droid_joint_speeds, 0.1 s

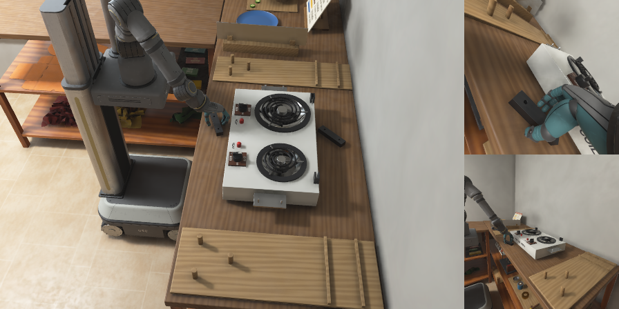R joints 75 29 33 125 52 24 -114, 392 -176 18, 0 0 -100, 94 34 0, 41, tips 13 12 105, 18 67 105, 3 66 106. Torso joints 551. Base. Camera 562 -1340 1140, -6 67 -74, 100 9 0

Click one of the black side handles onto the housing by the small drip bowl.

[0.00, 0.00, 0.00, 0.00, 0.00, 0.00, 0.00, 0.53, -0.002, 0.030, -0.001, 0.000, -0.031, 0.000, 0.000, -0.041, 0.000, 0.000, 0.000, 0.000, 0.00]
